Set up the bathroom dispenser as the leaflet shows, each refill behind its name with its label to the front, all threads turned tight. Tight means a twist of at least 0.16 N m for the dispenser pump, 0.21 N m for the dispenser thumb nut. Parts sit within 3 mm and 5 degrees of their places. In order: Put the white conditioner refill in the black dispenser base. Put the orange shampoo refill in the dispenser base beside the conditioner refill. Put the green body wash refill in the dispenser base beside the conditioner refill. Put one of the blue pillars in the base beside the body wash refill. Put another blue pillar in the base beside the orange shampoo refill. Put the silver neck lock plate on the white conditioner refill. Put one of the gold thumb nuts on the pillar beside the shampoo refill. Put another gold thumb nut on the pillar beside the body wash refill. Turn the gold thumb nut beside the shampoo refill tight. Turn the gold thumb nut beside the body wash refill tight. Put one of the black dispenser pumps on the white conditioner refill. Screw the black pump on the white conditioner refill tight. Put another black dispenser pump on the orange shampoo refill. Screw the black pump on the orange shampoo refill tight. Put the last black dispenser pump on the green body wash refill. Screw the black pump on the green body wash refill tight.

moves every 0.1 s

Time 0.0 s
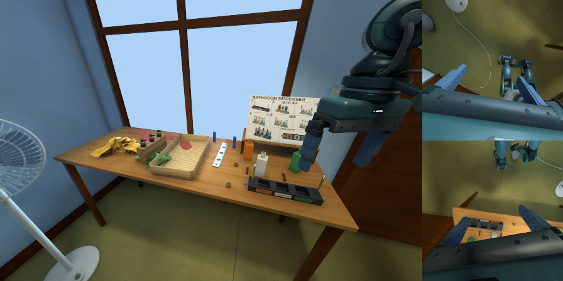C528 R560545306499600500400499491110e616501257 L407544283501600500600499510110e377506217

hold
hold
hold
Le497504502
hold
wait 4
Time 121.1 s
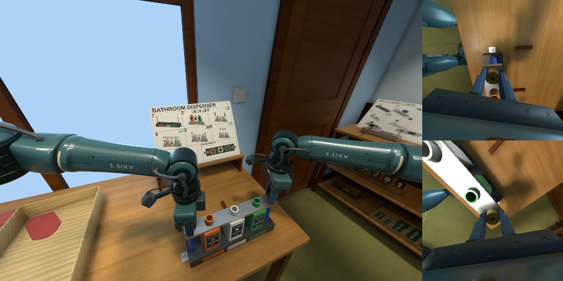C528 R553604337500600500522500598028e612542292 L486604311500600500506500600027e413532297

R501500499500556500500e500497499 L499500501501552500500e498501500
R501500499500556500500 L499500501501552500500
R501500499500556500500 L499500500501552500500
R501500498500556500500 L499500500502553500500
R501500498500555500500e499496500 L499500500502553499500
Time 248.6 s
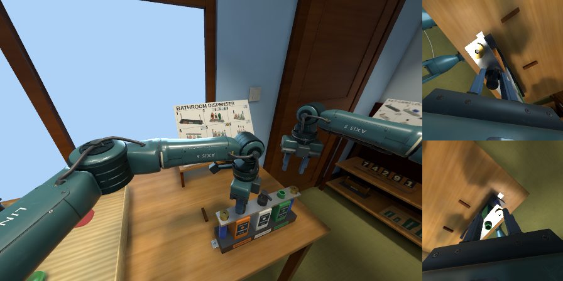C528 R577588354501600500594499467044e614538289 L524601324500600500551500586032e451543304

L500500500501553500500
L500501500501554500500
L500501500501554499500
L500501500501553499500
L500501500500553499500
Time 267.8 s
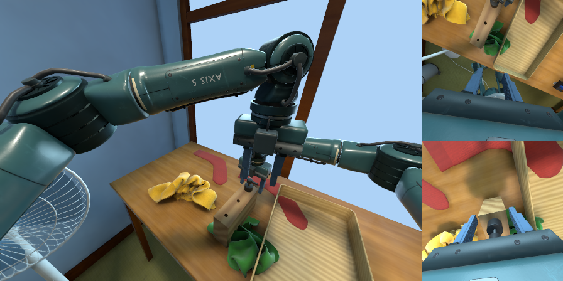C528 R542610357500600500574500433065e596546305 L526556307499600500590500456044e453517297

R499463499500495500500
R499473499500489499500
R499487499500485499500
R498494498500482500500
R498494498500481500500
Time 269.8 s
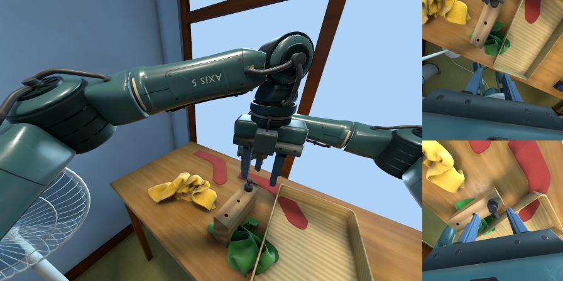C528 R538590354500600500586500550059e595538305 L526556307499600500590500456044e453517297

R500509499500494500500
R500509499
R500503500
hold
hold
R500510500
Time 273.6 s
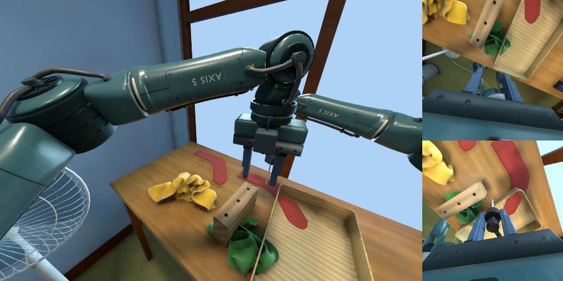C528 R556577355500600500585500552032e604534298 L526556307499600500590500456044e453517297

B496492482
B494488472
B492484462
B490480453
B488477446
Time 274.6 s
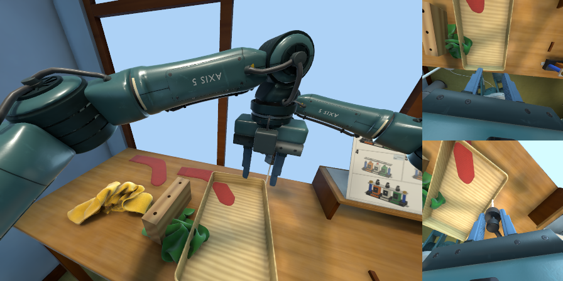C528 R556577355500600500585500552032e603534298 L526556307499600500590500456044e453517297

B481466418
B481465417
B481466418
B481466420
B482468422
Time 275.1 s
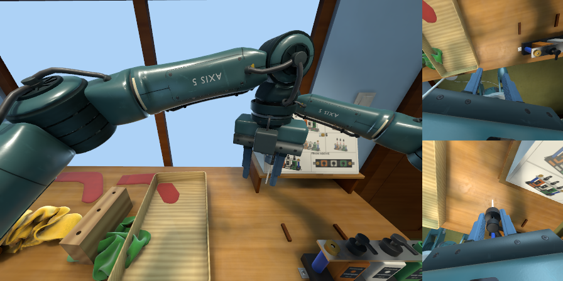C528 R556577355500600500585500552032e603534298 L526556307499600500590501456044e453517297

B483469426
B484471431
B486473438
B488477444
B490480452
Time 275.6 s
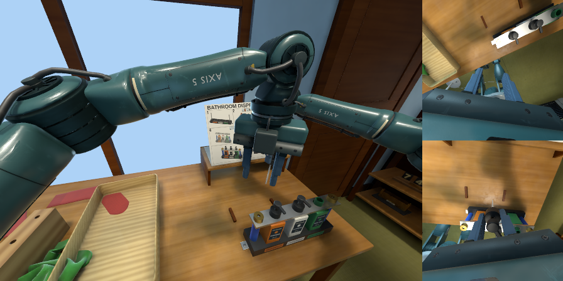C528 R556577355499600500585500552032e603534298 L526556307499600500590501456044e453517297

B491483460
B493487469
B496491479
B498495489
hold
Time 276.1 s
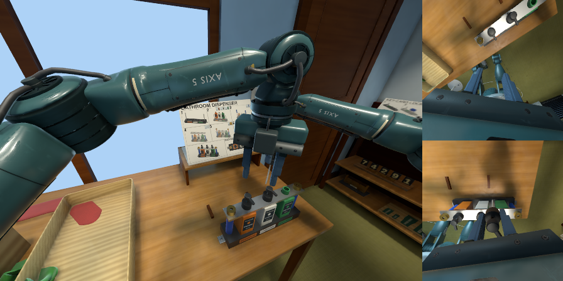C528 R556577355499600500585500552032e603534298 L526556307499600500590501456044e453517297

hold
hold
hold
hold
hold
hold
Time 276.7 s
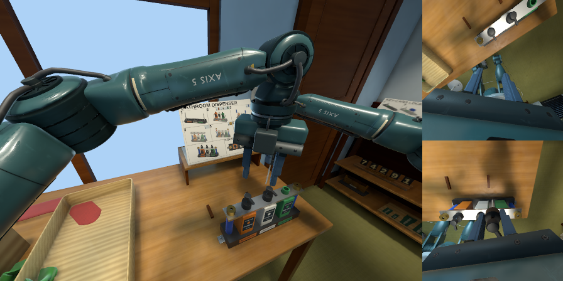C528 R556577355500600500585500552032e603534298 L526556307499600500590500456044e453517297

R503495497500504500500
R507490494500509500500
R512486491500513500500
R516485488500516500500
R518486486500517500500
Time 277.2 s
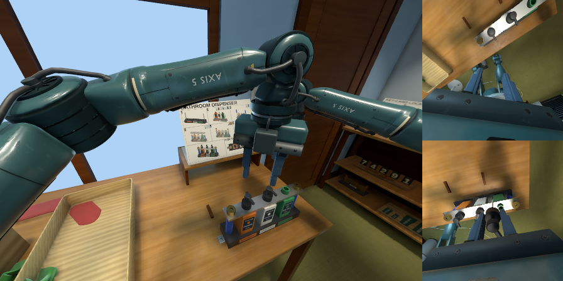C528 R561571351500600500594500533032e607532295 L526556307499600500590500456044e453517297

R519487486500517500500
R520488485499517500500
R518492486499516500500
R512502491500511500500
R505510496500505500500
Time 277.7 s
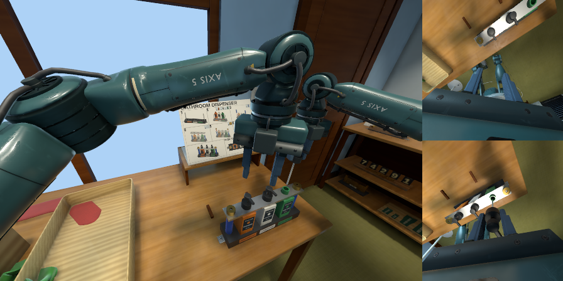C528 R570568344500600500600500508032e614532288 L526556307499600500590500456044e453517297

R501510499
R500504500
hold
hold
R500509501500498500500
R499519501500497500500
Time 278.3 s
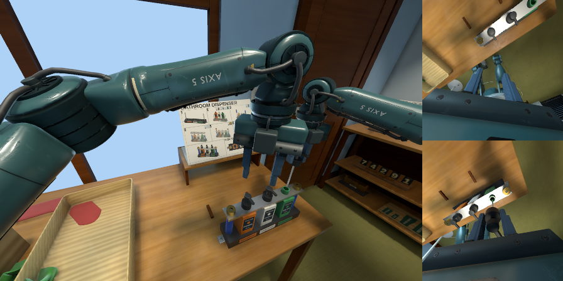C528 R570571344500600500600500509032e615534287 L526556307499600500590500456044e453517297

R499529501
R500535500
R500539500
R500538500e503509498
R500530500
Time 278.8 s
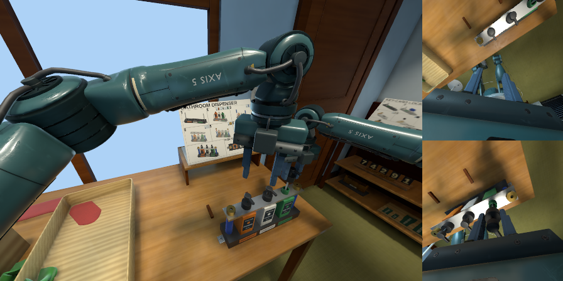C528 R569590344500600499599500510032e616540287 L526556307499600500590500456044e453517297

R500520500
R500511500
hold
hold
hold
R500501500
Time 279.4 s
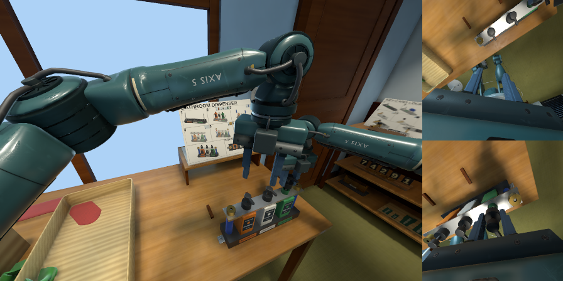C528 R570595344500600500599500510032e617541286 L526556307499600500590500456044e453517297

R501503500
R501505500
R501505500
R500505500
R500504500
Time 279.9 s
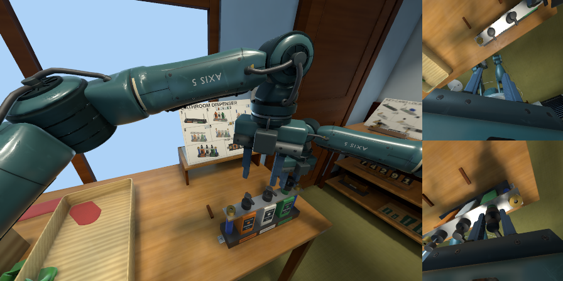C528 R570598344500600500599500510032e617542286 L526556307499600500590500456044e453517297

R500503500
R500503500
R500504499
R500504499
R500504500
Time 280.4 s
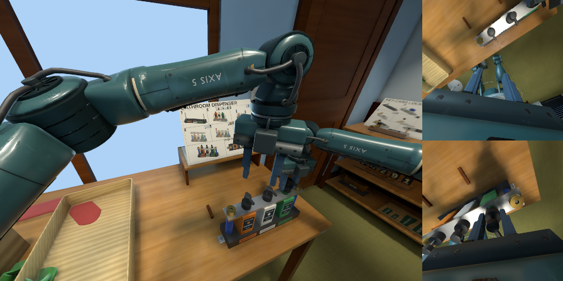C528 R570600344500600500599500510032e617543286 L526556307499600500590500456044e453517297

R500503500
R500502500
hold
hold
R500501500500519500500
R500501500500539501500
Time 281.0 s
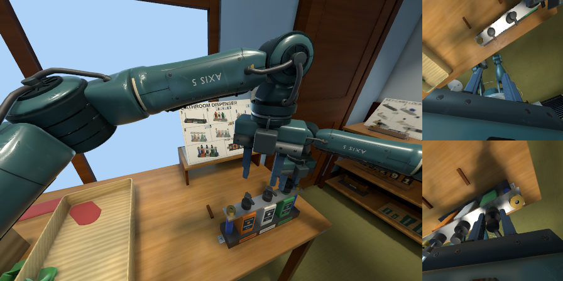C528 R570600344500600500600500500032e617543286 L526556307499600500590500456044e453517297

R500501500500548501500
R500501500500549500500
R499501500500549500500e499497501
R500501500501549501500
R500501500501549501500
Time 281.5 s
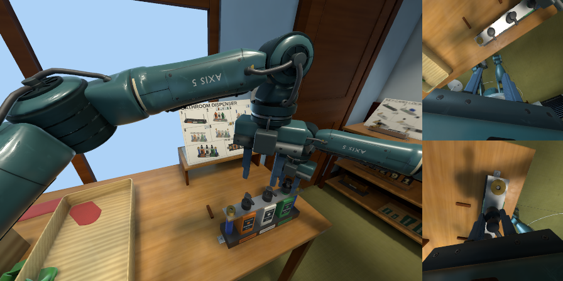C528 R570601344500600500563500423032e617543286 L526556307499600500590500456044e453517297

R500502500501549501500
R499502501501548500500
R499502501501548500500
R500502501501549500500e501497498
R500502501501546501540
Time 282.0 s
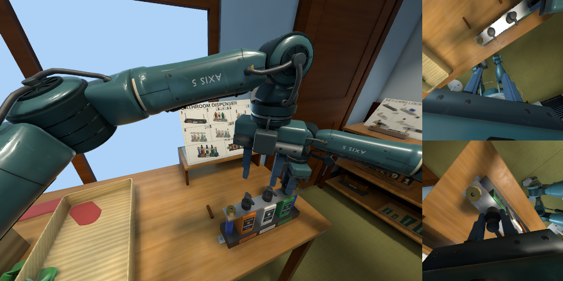C528 R570600344500600499479499402032e617542286 L526556307499600500590500456044e453517297

R500502501501529500500
R500501500
hold
hold
hold
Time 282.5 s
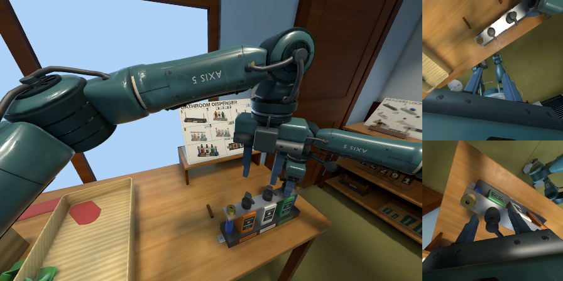C528 R570600344500600500455500411069e617542286 L526555307499600500590500456044e453516297

hold
hold
R500500500500497500500
R500500500500479500500
R500500500500460500500
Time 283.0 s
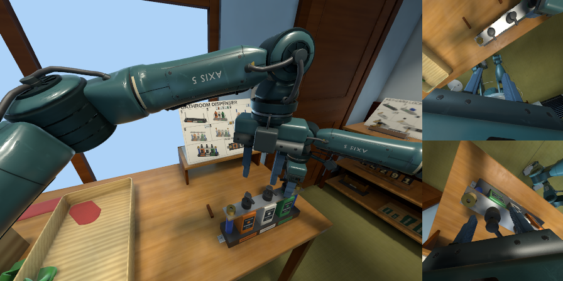C528 R570600344500600500467500406072e617542286 L526555307499600500590500456044e453516297

R500500500500451500500
R500500500500449500500
R500500500500448500500e500498500
R500501500500448499500
R500500500500449499500
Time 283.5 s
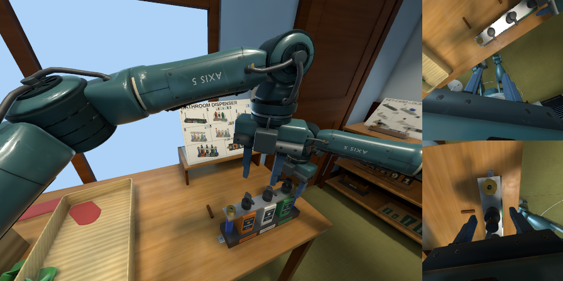C528 R570601344500600500556500417072e617543286 L526556307499600500590500456044e453517297

R500500500500449500500
R500500500499448500500
R500500500500448499500
R500500501500448500500e499498501
R500500500500449500500
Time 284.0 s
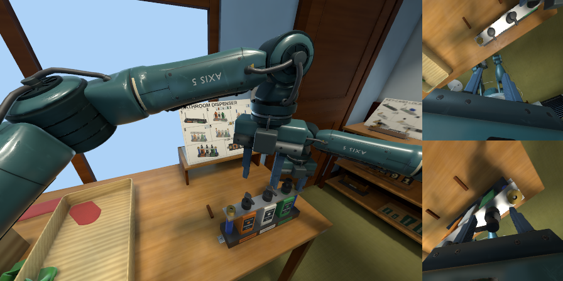C528 R570601344500600500600500497072e617543286 L526556307499600500590500456044e453517297

R500500500500449500500
R500500500500448500500
R500500500500448500500
R500500500500449499500
R500500500500449499500e499497501
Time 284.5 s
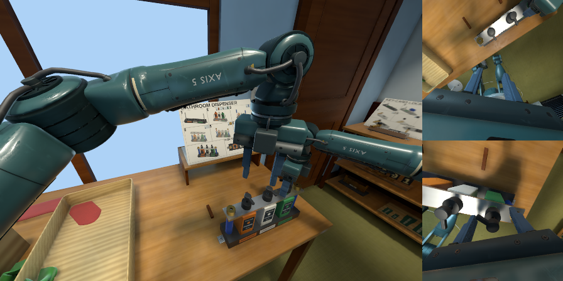C528 R570601344500600500561500579072e617544286 L526556307499600500590500456044e453517297

R500500500500448500500
R500500500500448500500
R500500500500452500500
R500500500499470500500
R500500500499489500500
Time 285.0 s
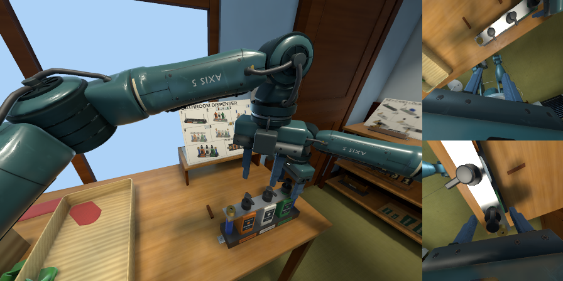C528 R570601344500600500483500599072e617544286 L526556307499600500590500456044e453517297

R500500500
R500500500500500500460
R500500500500500500460
R500500500500500500460
R500500500500500500460
